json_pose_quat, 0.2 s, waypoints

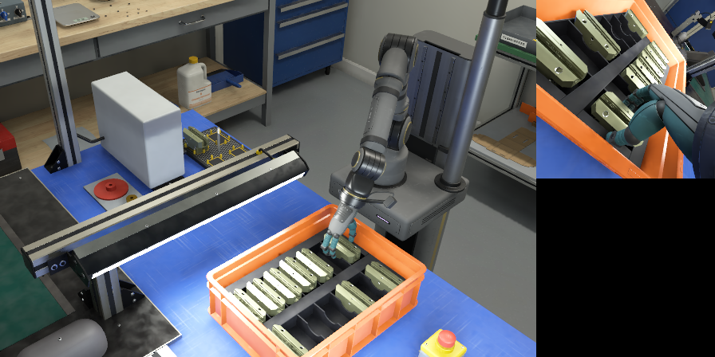R 425 174 74, -18 0 -98, 98 -2 -18, 52, tips 13 7 104, 18 72 106, 4 71 106. Base. Camera 1278 831 1051, -55 -59 -59, -75 66 3
{"arm": {"position": [0.425, 0.174, 0.074], "rotation": [0.063, -0.710, -0.698, 0.063], "gripper": 0.052, "thumb": [0.013, 0.007, 0.104], "index": [0.018, 0.072, 0.106], "middle": [0.004, 0.071, 0.106]}, "base": [0.000, 0.000, 0.000]}

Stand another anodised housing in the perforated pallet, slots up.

{"arm": {"gripper": 0.045, "thumb": [0.013, 0.013, 0.104], "index": [0.018, 0.068, 0.106], "middle": [0.004, 0.065, 0.106]}}
